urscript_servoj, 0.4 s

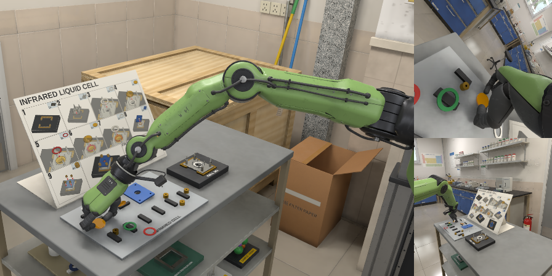R joints -63 116 57 12 110, 481 -693 10, -5 -32 -94, 100 -9 -2, 15, tips 17 25 107, 18 67 107, 6 44 65, -10 41 58. Torso joints 631. Base. Camera 1070 -47 658, -78 -47 -42, -54 84 7
servoj([-1.1026, 2.0240, 1.0014, 0.2115, 1.9216])
rq_move(215)
set_thumb([0.017, 0.025, 0.107])
set_index([0.018, 0.067, 0.107])
set_middle([0.006, 0.044, 0.065])
set_ring([-0.010, 0.041, 0.058])
set_torso([0.631])
set_base([0.000, 0.000, 0.0000])

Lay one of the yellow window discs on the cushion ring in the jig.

servoj([-1.1079, 2.0242, 1.0034, 0.2068, 1.9232])
rq_move(254)
set_thumb([0.017, 0.028, 0.105])
set_index([0.018, 0.062, 0.106])
set_middle([0.006, 0.045, 0.063])
set_ring([-0.010, 0.042, 0.056])
set_torso([0.649])
